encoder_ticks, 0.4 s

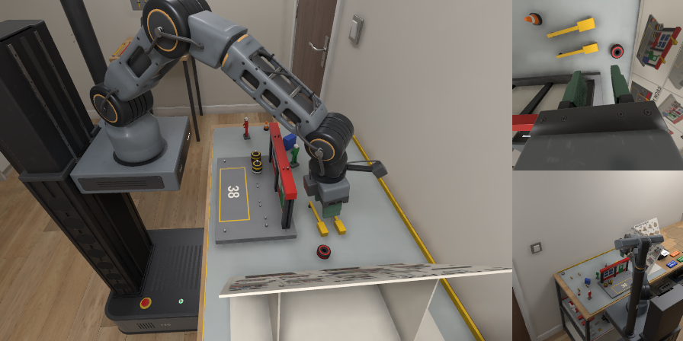R joints 31 43 79 8 50 -42, 560 -272 149, 17 2 -98, 12 -99 0, 41. Torso joints 572. Base. Camera 375 -661 609, 4 74 -67, 100 -5 1
2396,2533,2951,2140,2622,1570,41,572,0,0,2048

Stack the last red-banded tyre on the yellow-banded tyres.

2439,2675,2863,2152,2571,1501,41,572,0,0,2048
